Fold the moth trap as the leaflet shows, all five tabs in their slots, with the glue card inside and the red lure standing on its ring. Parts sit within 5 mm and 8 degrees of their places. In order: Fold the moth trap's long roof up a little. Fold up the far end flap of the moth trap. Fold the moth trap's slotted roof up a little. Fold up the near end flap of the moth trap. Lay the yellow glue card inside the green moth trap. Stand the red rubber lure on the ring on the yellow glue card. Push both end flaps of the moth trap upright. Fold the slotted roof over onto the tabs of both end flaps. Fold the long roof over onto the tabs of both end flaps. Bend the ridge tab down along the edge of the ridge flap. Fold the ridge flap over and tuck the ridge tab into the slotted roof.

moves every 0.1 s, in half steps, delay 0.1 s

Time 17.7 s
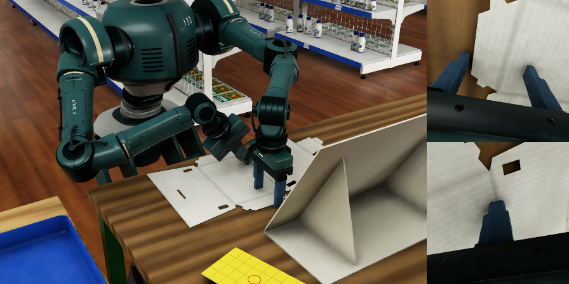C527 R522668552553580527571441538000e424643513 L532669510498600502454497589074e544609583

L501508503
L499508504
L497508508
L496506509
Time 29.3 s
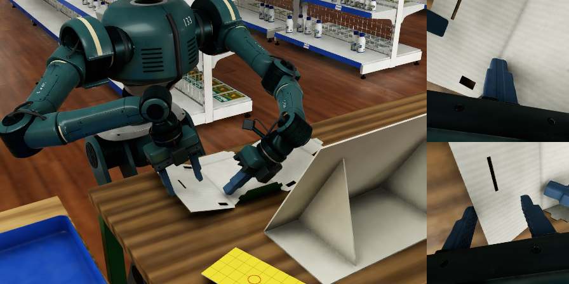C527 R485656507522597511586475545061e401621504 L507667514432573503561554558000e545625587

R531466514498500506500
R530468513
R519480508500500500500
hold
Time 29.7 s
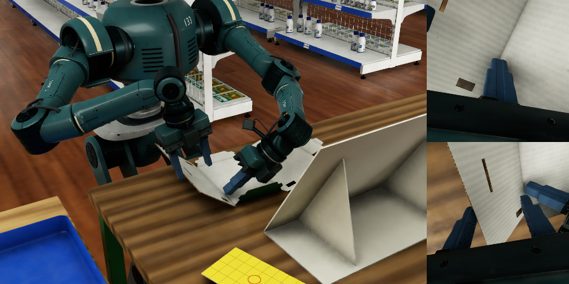C527 R491648510519598510587479545060e409619503 L507667514432573503561554558000e545625587

hold
hold
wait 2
R502504494
hold
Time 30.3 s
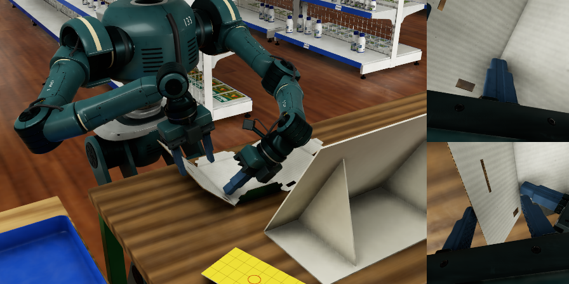C527 R491648510519598510587479545060e409619503 L507667514432573503561554558000e545625587

hold
hold
R482522488499500504500
R463538477497500508515
R458534481495504511500
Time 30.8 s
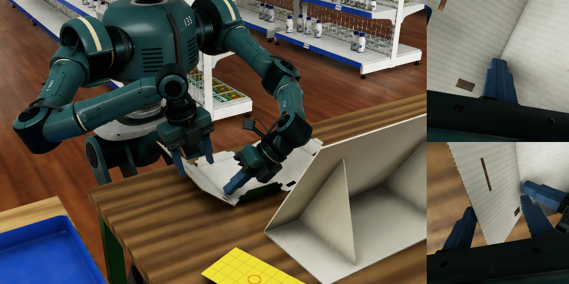C527 R488651508517598509587481545061e406620503 L507667514432573503561554558000e545625587

R461520497494512515500
R470510533495532514500
R480504564499554509500
R482502580502562508500e506498499
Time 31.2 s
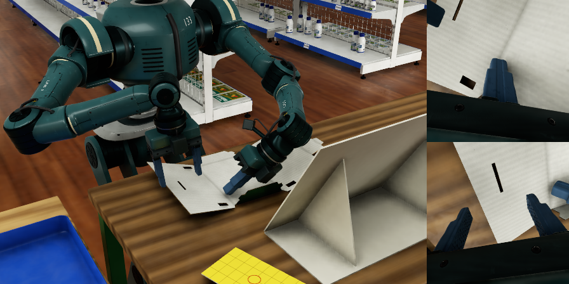C527 R480655512509600503595491530075e403620504 L507667514432573503561554558000e545625587

R484502584502564508500e511490495
R484500584501564506500e516484494
R484502584501564506500e525480493
R488502581503564507500e536472490
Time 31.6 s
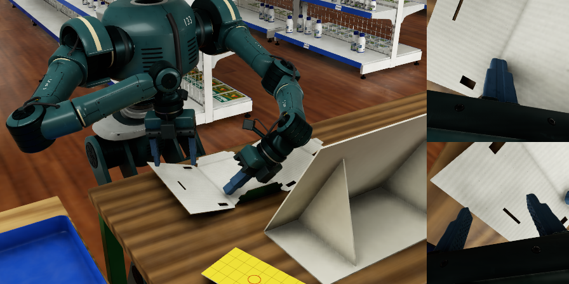C527 R476654531505600500598495482075e407617502 L507667514432573503561554558000e545625587

R496504577503562507500e549484492
R517506567502560504500e570486497
R542510555502558501500e580486499
R567514541498556499500e595496510
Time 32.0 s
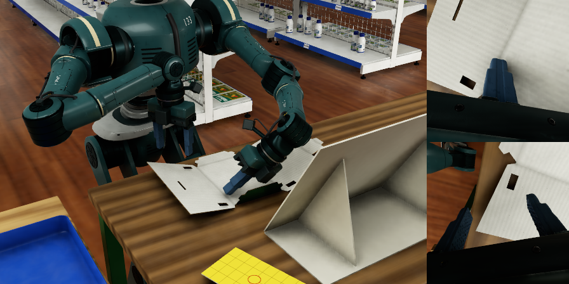C527 R478655548501600499580499440075e422613501 L507667514432573503561554558000e545625587

R583518530497552498500e598508516
R583524523499546497500e585514522
R572528518499538497500
R543538508499522497500
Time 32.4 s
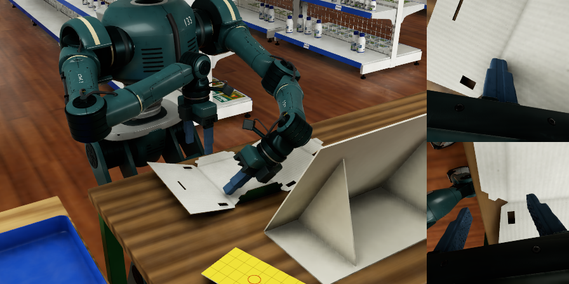C527 R494660555501600497552497415075e441615506 L507667514432573503561554558000e545625587

R518542498499508497500
R503528495
R502510497
hold
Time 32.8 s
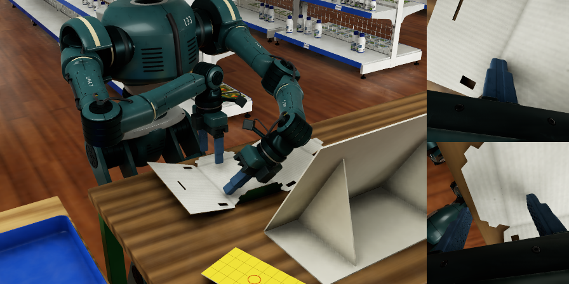C527 R498666556502600496546496411075e441618507 L507667514432573503561554558000e545625587

hold
R501510498
R501516498502500501500
R501518498
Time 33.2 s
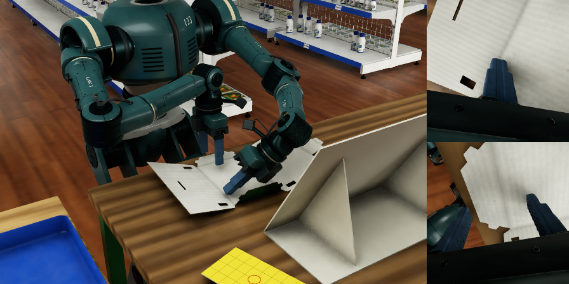C527 R498668556502600497546496411075e441619507 L507667514432573503561554558000e545625587

R501516498
R501512498500502500500
R501508498
hold
hold
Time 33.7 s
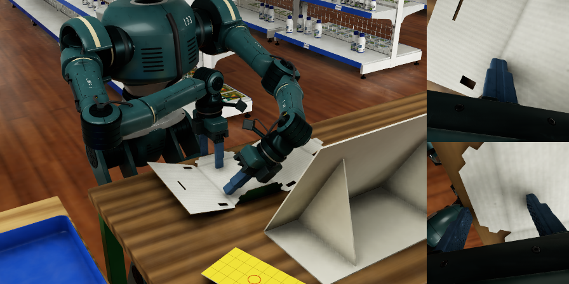C527 R498669556502600497546497411075e441620507 L507667514432573503561554558000e545625587

R503508495
R506508492
R507508490
R507506486
R507500486
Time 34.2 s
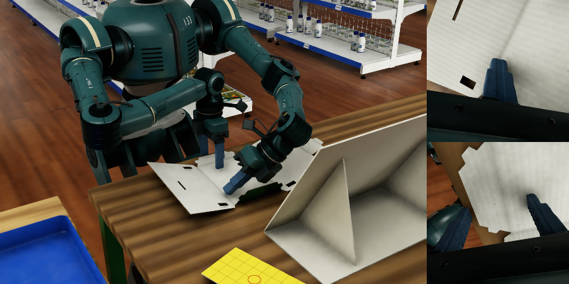C527 R498669556501600498546498411076e441620507 L507667514432573503561554558000e545625587

R505496489
R499496502
R498498506
R499506504
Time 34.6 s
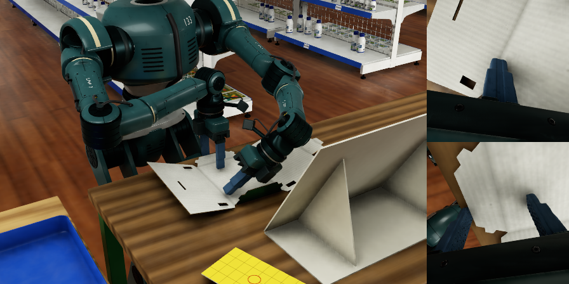C527 R499668555502600497546496411075e441620507 L507667514432573503561554558000e545625587

R500512500
R501510496
R503508492
R504508491
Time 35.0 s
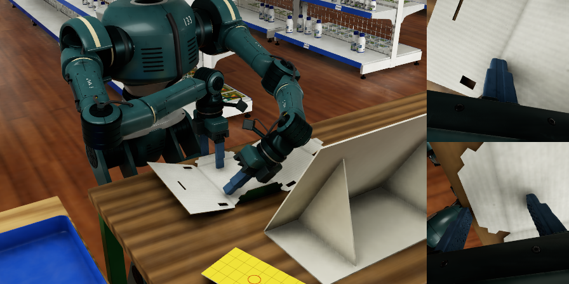C527 R499669555502600497546497411075e441620507 L507667514432573503561554558000e545625587

R505506489
R505502489
R505496489
R503492492
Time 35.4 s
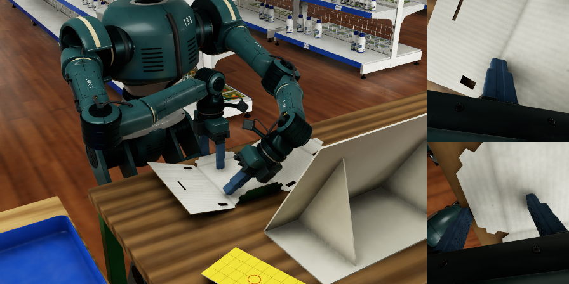C527 R499669555502600497546497411075e441620507 L507667514432573503561554558000e545625587

R502488494
R502492494500500500500
hold
hold
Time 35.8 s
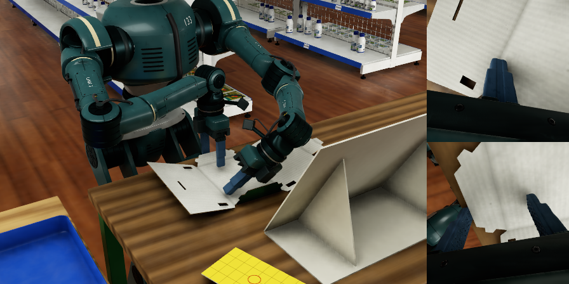C527 R499667554502600497546497411075e441619507 L507667514432573503561554558000e545625587

R502496494494500498500
R503490492491500496500
R505486489489500495500
R507486486487500494500
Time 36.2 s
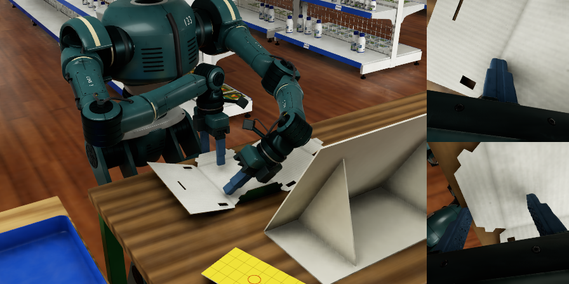C527 R499665554504600493546492411076e442617507 L507667514432573503561554558000e545625587

R510486482484500491500
R510486478482500490500
R513486470481502489500
R515488467480502491500e507468497
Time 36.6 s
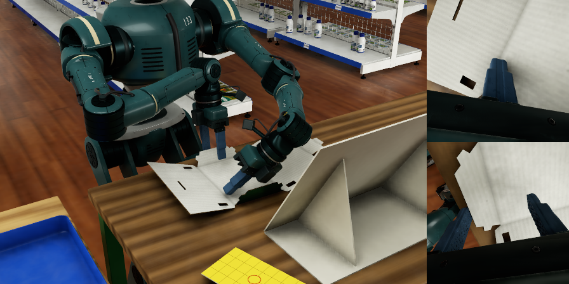C527 R501662552509598482545480413075e444614507 L507667514432573503561554558000e545625587

R515492467480500491500e507462497
R515496471482500490500e504468498
R514500473487500494500e501482498
R513504475489500495500
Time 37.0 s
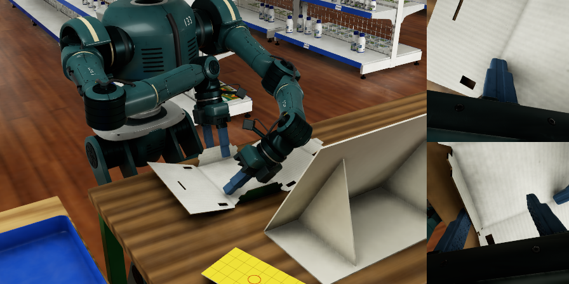C527 R503660546515594470543467416075e444608506 L507667514432573503561554558000e545625587

R510508478492500494500
R508510481495500497500
R506508487
R503504495502500501500
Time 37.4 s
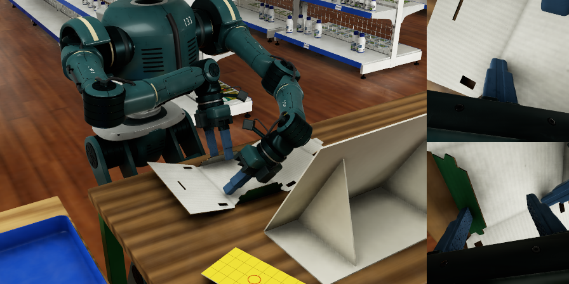C527 R505661542518592465542460418075e444607506 L507667514432573503561554558000e545625587

R498494503507500505500
R494484508511500505500
R495478511514500507500
R494470513519500511500
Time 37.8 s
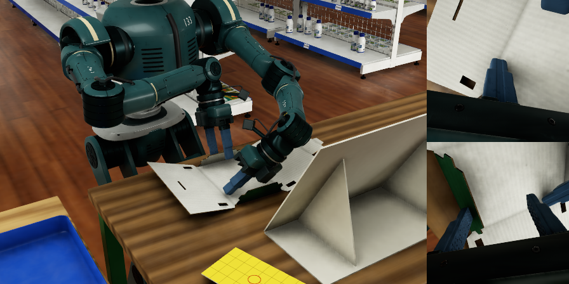C527 R504658544515594470543466416075e443606506 L507667514432573503561554558000e545625587

R493452507524500511500 L501524503
R488438499525496513535 L502518504
R471450478513474516500 L505500503
R453470458500452517500e445458484 L507478505
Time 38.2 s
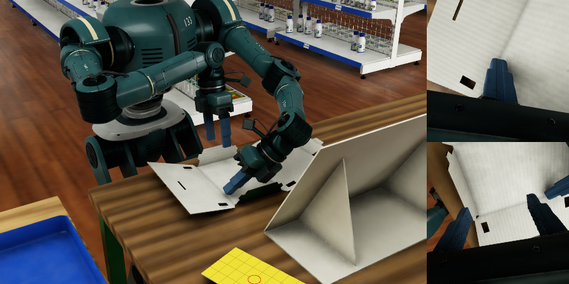C527 R502647544507599486549485414085e439602504 L507667514432573504561553559000e546625587

R440484447496440517500e426456484 L507452505
R433490442494436515500 L510436510499502494500
R434494438493434517500 L535444531495504482500
R439492437493434517500 L559454552492506473500
